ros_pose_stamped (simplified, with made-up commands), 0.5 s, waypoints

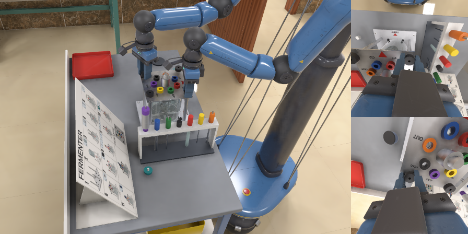R 612 -63 197, -1 -1 -100, -47 89 -1, 27. L 473 71 199, 1 1 -100, 14 99 1, 26. Base. Camera 778 895 959, -21 -66 -72, -97 24 7
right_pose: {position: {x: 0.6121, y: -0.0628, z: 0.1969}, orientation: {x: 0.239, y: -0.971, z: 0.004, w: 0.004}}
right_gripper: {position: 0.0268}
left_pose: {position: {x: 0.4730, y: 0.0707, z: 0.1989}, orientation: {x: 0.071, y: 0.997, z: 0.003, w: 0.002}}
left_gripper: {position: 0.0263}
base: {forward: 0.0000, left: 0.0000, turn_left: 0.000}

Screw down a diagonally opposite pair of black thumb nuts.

right_pose: {position: {x: 0.6126, y: -0.0638, z: 0.1966}, orientation: {x: 0.241, y: -0.971, z: 0.004, w: 0.003}}
right_gripper: {position: 0.0000}
left_pose: {position: {x: 0.4724, y: 0.0697, z: 0.1996}, orientation: {x: 0.074, y: 0.997, z: 0.003, w: 0.002}}
left_gripper: {position: 0.0000}
base: {forward: 0.0001, left: -0.0001, turn_left: 0.000}
